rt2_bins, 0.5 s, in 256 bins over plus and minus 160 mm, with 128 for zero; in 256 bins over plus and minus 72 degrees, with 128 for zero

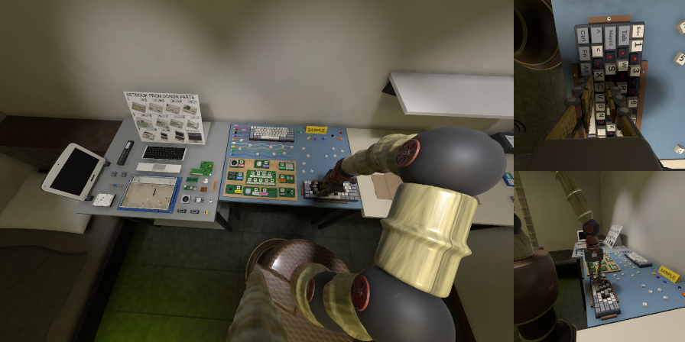R 472 50 50, 0 0 -100, 92 40 0, 20. Base. Camera 33 221 919, 40 21 -89, 46 -89 0

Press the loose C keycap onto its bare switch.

0 128 128 130 128 128 128 255 128 128 128
